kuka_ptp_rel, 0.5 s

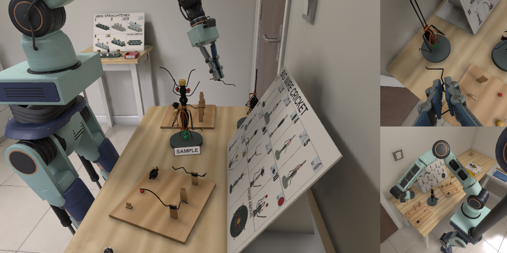R joints -5 50 47 104 104 -65 133, 508 231 171, 36 -30 -89, -65 -76 -1, 8. Torso joints 427. Base. Camera 532 -727 489, -12 86 -49, 99 12 -5

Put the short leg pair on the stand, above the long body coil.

PTP_REL {A1 -0.92, A2 1.24, A3 -1.52, A4 -12.26, A5 9.94, A6 -9.13, A7 3.44}
GRIP(0.0)
